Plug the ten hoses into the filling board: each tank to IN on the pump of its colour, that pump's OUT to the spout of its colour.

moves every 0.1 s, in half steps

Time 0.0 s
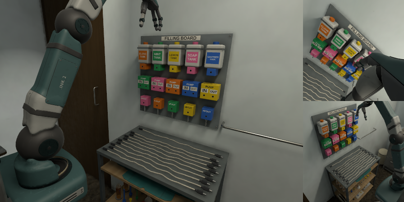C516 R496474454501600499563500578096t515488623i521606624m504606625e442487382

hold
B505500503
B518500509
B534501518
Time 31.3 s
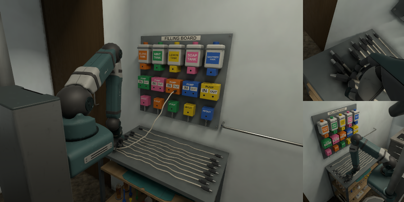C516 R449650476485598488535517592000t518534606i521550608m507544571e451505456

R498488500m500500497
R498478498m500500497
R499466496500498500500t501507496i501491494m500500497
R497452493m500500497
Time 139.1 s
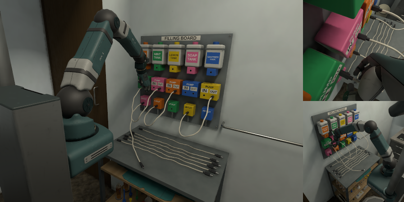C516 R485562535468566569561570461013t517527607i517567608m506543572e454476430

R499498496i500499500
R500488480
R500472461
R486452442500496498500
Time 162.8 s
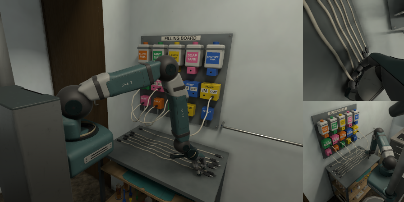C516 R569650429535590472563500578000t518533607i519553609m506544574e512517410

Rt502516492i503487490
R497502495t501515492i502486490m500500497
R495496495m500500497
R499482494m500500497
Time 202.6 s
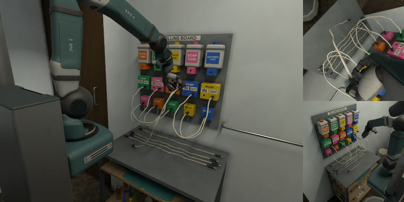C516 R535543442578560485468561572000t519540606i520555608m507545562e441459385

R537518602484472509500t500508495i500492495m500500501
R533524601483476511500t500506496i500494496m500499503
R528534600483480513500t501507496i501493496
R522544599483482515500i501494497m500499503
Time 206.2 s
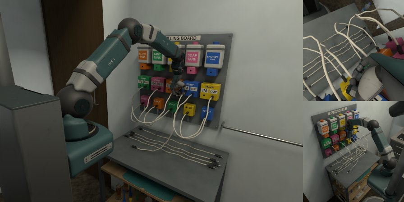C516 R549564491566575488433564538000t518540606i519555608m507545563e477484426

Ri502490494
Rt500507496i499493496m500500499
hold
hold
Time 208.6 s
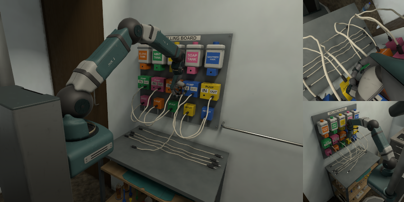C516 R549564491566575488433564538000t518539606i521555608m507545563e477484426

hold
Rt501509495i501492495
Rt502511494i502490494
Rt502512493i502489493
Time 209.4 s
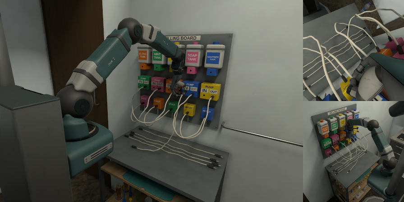C516 R549564491566575488433564538000t517540606i519555608m507545563e477484426

Rt502510494i502490494
Rt502512493i502489493
Rt502513492i503487492m500500501
Rt502514492
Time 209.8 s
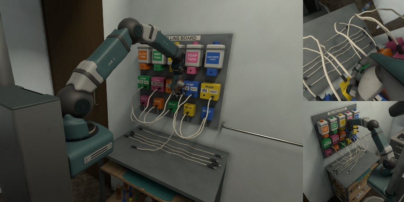C516 R549564491566575488433564538000t518540606i521555608m507545562e477484426

Rt501511494i500490494
hold
hold
Rt500507496i498493496m500500499
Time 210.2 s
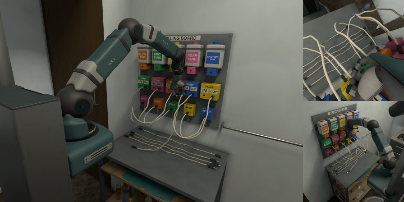C516 R549564491566575488433564538000t519540606i522555608m507545563e477484426

hold
hold
Rt501508496i501492496
Rt502510495i502491495m500500501
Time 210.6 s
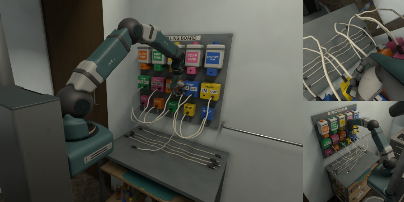C516 R549564491566575488433564538000t517539606i519555608m507545562e477484426

Rt502512494i502490494
Rt502513492i503488493
Rt502514491i503487492
Rt502516490i503486491
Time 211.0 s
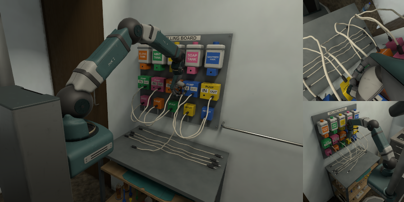C516 R549564491566575488433564538000t517540606i519555608m507545563e477484426

hold
hold
hold
hold
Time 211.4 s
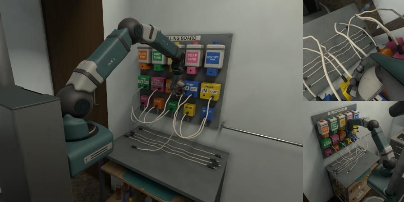C516 R549564491566575488433564538000t517540606i519555608m507545563e477484426

hold
hold
R501496504502500498500
R503490507505500497500
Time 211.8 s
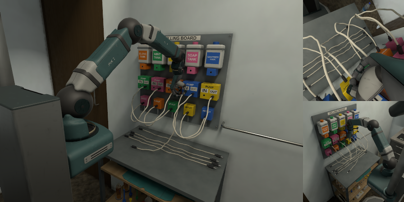C516 R549563491566574489434564538000t517540606i519555608m507545563e477483426

R509492516
R513496525502498498500
R516502528
R515500524
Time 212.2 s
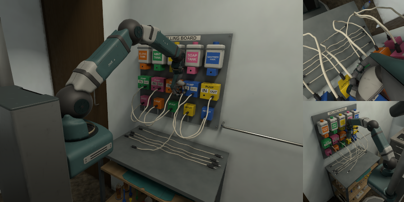C516 R550563493567574490434565538000t518540606i519555607m507545563e478485427

R517500524t502515491
R515502524
R515502526
R514500528
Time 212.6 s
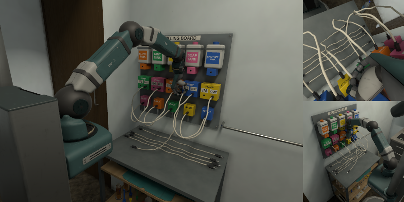C516 R551563494567574490434565538000t518540606i519555607m507545563e479487429

R515498526
R513498525
R510498519
R506498511
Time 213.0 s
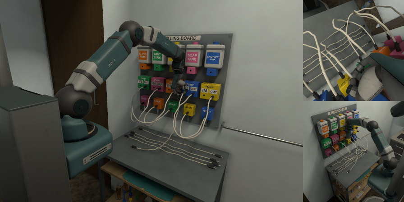C516 R551563494567574491434565538000t518540606i519555607m507545563e479486428

R503498507
R500498500500502500500
R500498500
hold
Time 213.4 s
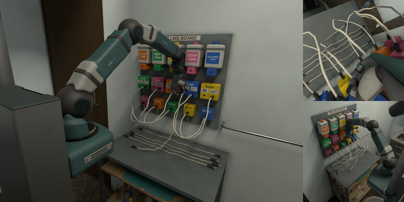C516 R550562494567573491435565539000t518540606i519555607m507545563e477484427

hold
hold
R502500502
hold
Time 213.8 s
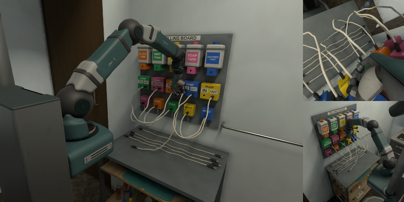C516 R550562494567574490435565539000t518540606i519555607m507545563e478484427

hold
Rt502510494i502491494m500499502
R501498504t501500498i500500498m500498507
Rt500493501i498506500m499500508
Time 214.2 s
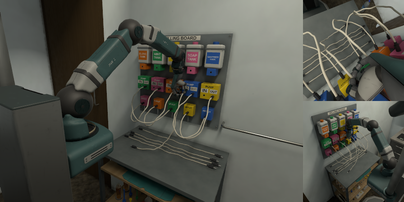C516 R551562494567574490435565539000t518539606i520556607m507544567e478485427

Rt499491501i496507500m499500506
Rt499492501i497507501m500500505
Rt499497500i499503500
R500500498m500500502
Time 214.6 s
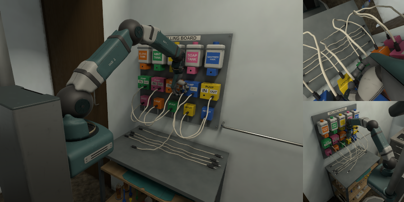C516 R551562494567574490435565539008t517531606i518563608m506544574e478485427

R497498497t500501500i500499500
R483486494500498500500
R468470487
R456450466502504500500
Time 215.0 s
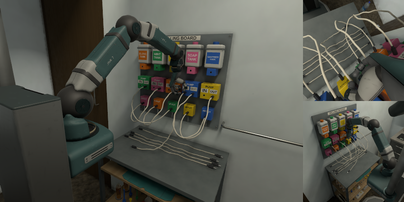C516 R547559492567574491434565539006t517532606i518562608m506544574e475482425

R453436445502512500500
R456430429503520503500
R463432425503524503500
R461438424505530503500
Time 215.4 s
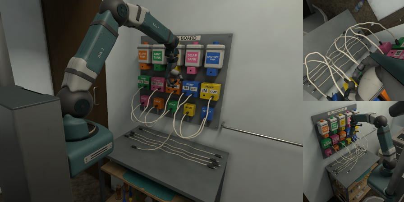C516 R539546480565574485439563548007t517532606i518563608m506544574e465470413

R454446427505534503500
R446460435507536506500
R442474449507536506500
R441486459507538508500
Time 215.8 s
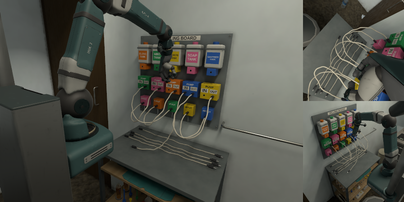C516 R526537465557578473453558567007t517532606i518563608m506544574e454462400

R440492465507538508500
R438494466509536508500
R436494464509536508500
R436494464509536508500
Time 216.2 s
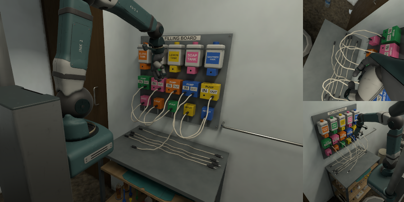C516 R512536457544582464471551581007t517532606i518563608m506544574e444460390

R436496466509536508500
R437498468509536508500
R439504470509536508500
R443518478510536508500
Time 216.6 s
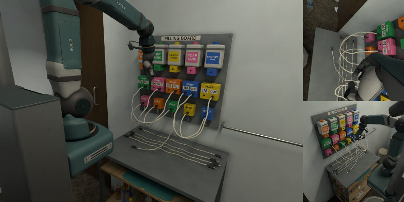C516 R499536450530587460490544589007t517532606i518563608m506544574e435459380

R447534489510536508500
R453556502513536507500
R459572512515534507500
R460582516515534507500
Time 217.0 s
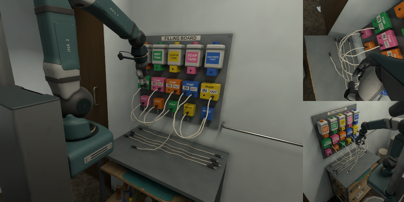C516 R489549450516592463512536593007t517532606i518563608m506544574e432459376

R461586518515534507500
R461588518516534510500
R461588518516532510500
R459588518514532513500
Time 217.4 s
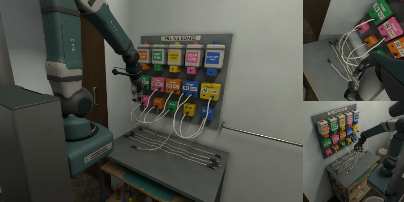C516 R482565454503595470530528591007t517532606i518563608m506544574e435459380

R459588518509534514500
R461588520504534517500
R463590521504532517500
R469596522507532514500
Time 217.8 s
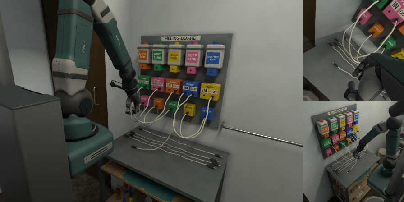C516 R473586458483596476549529582007t517532606i518563608m506544574e443460393

R477600522512532511500
R491604523515530507500
R503604525518526504500
R513606527520522500500
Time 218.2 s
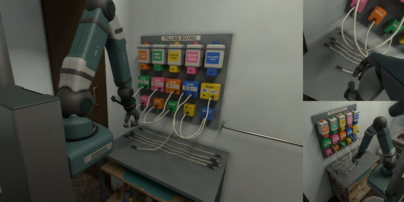C516 R471608464475596491564524573007t517532606i518563608m506544574e453467414

R518604529523520499500
R522602529526518495500
R525600534528516494500
R530596541528512494500
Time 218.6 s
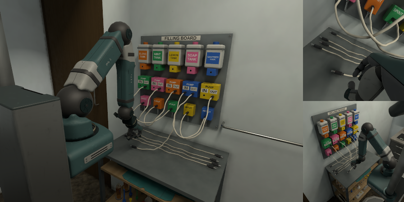C516 R475627470477597508572512568007t517532606i518563608m506544574e465485437

R535588548524508493500
R537574549516504493500
R532556544509502496500
R521530527
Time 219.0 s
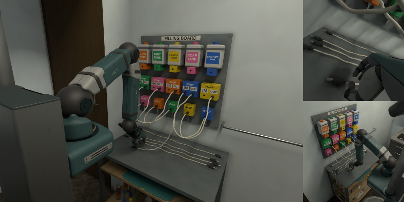C516 R482643481481596521575501566007t517532606i518563608m506544574e472505448

R510510510502500498500
hold
hold
hold
hold
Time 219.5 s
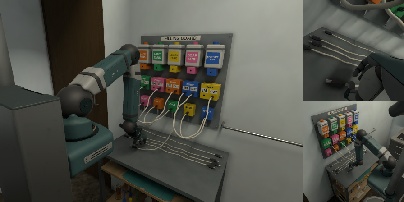C516 R483644482481596521576500566007t517532606i518563608m506544574e473506449

R496518501500498500500
R491538502
R491540502500498500500
R493528503500498500500
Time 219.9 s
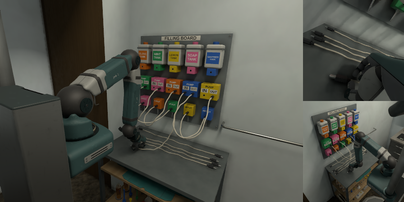C516 R481650482481596521575500567007t517532606i518563608m506544574e474512452

R496514501
hold
hold
Rt500504500i500495500
hold
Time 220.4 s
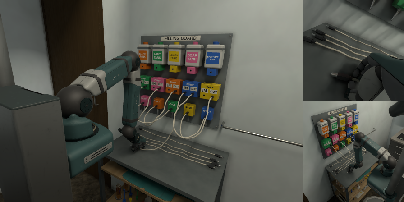C516 R481651482481596521574500567005t517533606i518562608m506544574e474514452

Ri501495500
Rt500502500i501495500
Ri501495500
Rt500497500i500495500
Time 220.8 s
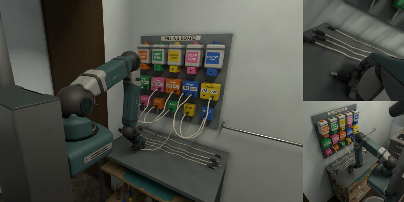C516 R481651482481596521574500567000t518536606i519556608m506544574e474514452

Ri500495500
Ri501495499
Ri501495499
Ri501495498
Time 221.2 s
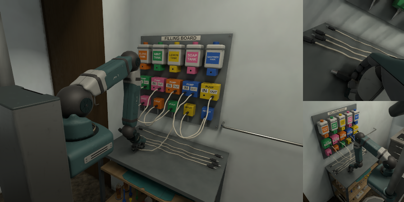C516 R481651482481596521574500567000t518532606i520552608m506544574e474514452

Rt500504499i500497498
Rt500510496i501492495m500500498
Rt501515493i503487491m500500497
Rt501512494i502489492m500500497
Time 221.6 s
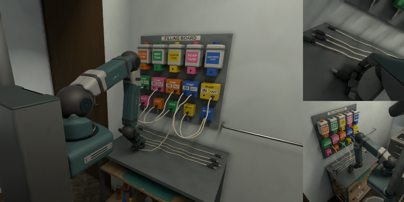C516 R481651482481596521574500567000t519535606i520551608m506544572e474514453

Rt500508497i501492495m500500497
R500494500t500509496i502491494m500500497
R498484498t500508496i502492495m500500497
R498472498t500508497m500500497
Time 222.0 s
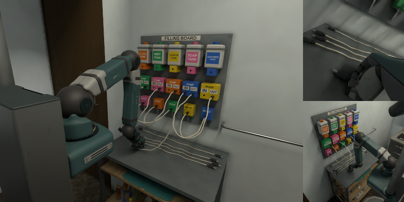C516 R481650482481596521574500567000t518535606i519551608m506544568e473512452

R497460495m500500497
R495446495m500500497
R495442493m500500497
R497460495
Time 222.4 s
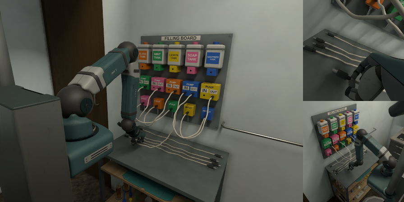C516 R480640481481596521574500567000t518535606i519551608m506544565e471502448

R498484498t500509496i502491494m500501498
Rt501511495i503489493
Rt501513494i503488492
Rt501514492i503487490
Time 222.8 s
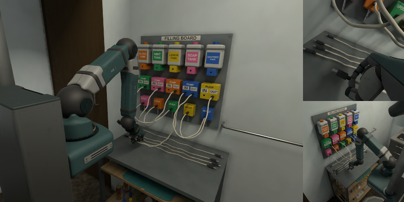C516 R480638481481596521574500567000t518535606i519551608m506545563e470500447

Rt501516491i503485489
hold
hold
hold
